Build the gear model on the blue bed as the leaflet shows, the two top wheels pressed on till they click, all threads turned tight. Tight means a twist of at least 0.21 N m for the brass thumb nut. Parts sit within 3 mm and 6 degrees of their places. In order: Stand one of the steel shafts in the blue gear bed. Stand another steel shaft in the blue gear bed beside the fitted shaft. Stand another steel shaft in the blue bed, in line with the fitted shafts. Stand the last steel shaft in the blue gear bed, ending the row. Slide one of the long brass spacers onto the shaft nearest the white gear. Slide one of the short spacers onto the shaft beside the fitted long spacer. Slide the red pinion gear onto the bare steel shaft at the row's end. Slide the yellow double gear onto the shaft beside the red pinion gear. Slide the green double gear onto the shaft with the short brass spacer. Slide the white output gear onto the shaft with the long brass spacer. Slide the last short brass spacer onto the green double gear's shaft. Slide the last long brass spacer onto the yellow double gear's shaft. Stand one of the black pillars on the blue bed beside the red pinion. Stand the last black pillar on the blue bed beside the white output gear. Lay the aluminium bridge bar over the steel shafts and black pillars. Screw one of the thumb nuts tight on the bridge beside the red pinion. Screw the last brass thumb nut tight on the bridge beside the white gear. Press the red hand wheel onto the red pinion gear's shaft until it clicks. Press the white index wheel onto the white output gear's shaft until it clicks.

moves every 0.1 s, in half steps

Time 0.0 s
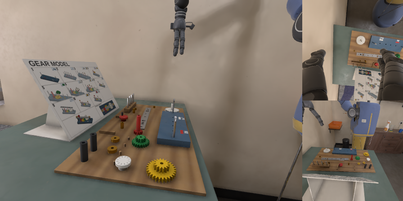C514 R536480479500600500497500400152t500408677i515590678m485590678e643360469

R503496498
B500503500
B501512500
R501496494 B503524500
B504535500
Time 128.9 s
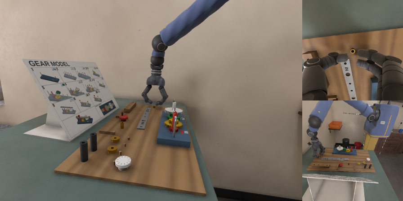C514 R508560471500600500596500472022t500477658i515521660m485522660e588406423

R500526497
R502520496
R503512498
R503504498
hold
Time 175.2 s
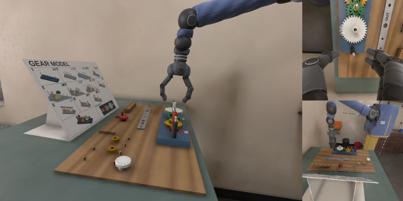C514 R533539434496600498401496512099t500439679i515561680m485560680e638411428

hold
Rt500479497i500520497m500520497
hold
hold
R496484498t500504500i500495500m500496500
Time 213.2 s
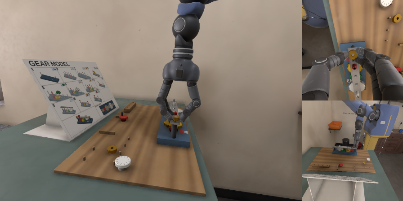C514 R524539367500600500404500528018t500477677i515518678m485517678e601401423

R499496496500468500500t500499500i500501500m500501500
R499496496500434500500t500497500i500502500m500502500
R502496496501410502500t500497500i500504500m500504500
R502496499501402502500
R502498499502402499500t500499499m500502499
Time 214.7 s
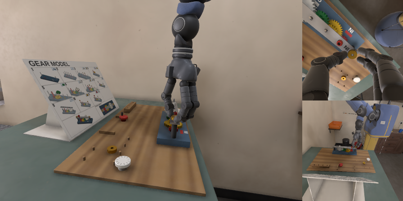C514 R524539367500600500561500421027t500474677i515524678m485524678e599393419

R502498499501404502500
R500498497501402502500e498490494
R500496497502402499500
R500496497502402499500
R503498498500402500500
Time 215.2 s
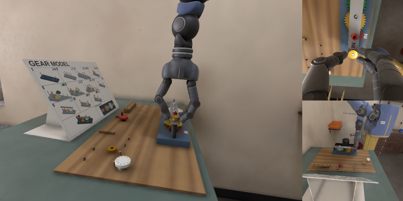C514 R524539367500600500600500499027t500474677i515524678m485524678e598390417

R504498499500402500500
R502496499500410500500t500505500i500495500m500495500
R500496497500434500500
R500496497500458500500t500505500i500495500m500495500
R503496498501480502500t500499500i500495500m500495500
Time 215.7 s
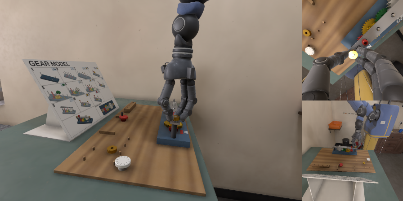C514 R524539367500600500582500557020t500477677i515520678m485519678e598388416

Ri500495500m500495500
R503498498500500500500t500503499i500499500m500499500
R500498497t500507498i500498499m500499499
Rt500509497m500499498
Rt500508498i500497499m500498499
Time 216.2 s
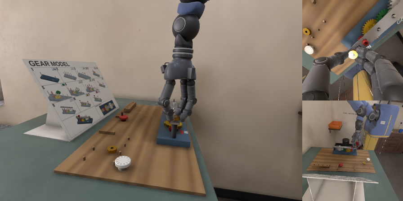C514 R524539367500600500582500558018t500478677i515519678m485518678e598388416

Ri500496498m500497499
R502496499500512500500
R502496499500528500500t500506498
R502496499500552500500
R503496498500578500500e502510506
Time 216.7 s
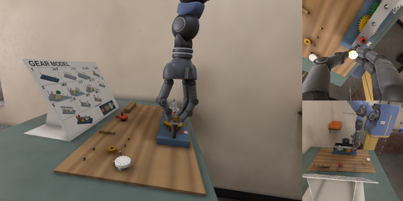C514 R524539367500600500595500533018t500478677i515518678m485518678e598389416

R503496498500594500500
R503496498500598500500t500507498i500495499m500496499
R503496498500598500500t500509497i500494498
R503496498500598500500
R503496498500598500500e504514509
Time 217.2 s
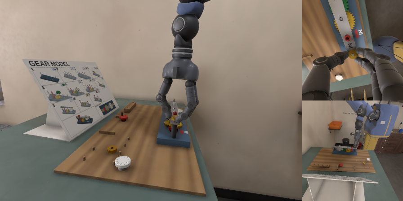C514 R524539367500600500584500446017t500478677i515518678m485517678e599392418

R503496498500598500500
R505496497500596500500
R504496495500596500500
R504496495498598501500e506514508
R504496495498598501500
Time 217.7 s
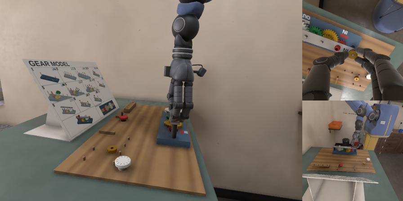C514 R524539367500600500509500400017t500478677i515518678m485517678e600394420

R504496495500598500500
R504496495500598500500
R502496496500598500500
R501496494498596501500
R501496494498596501500
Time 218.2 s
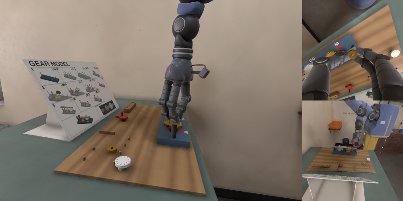C514 R524539367500600500428500431017t500477677i515518678m485517678e600397421

R501496494498598501500
R501496494498598501500
R501496494500598500500
R501496494500598500500e503510505
R499496496498580501500
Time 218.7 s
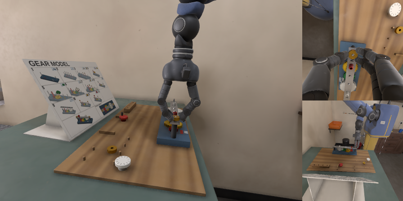C514 R524539367500600500401500513017t500478677i515518678m485517678e601400423

R499496496500554503500t500508497i500496499
R499496496500520500500t500504499i500498500m500499500
R499496496500484500500t500499500i500501500m500501500
R499496496500448500500t500498500i500502500m500502500
R499496496500420500500t500497500i500503500m500503500
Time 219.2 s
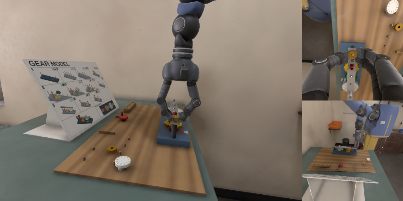C514 R524539367500600500400500504021t500475677i515519678m485519678e601401423

R500496497500406500500t500496500i500504500m500504500
R502496499500402500500
R502498499500402500500
R503498498502402499500t500501500i500502500m500503500e497490495
R503496498503402500500t500502499
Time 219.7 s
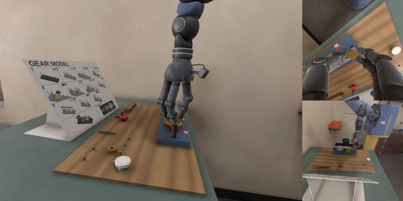C514 R524539367500600500435500424028t500472677i515523678m485523678e600398422

R500496497501402502500
R500498497500402500500
R502498499502402499500t500501500e497490495
R502496499502402499500
R502496496502404499500
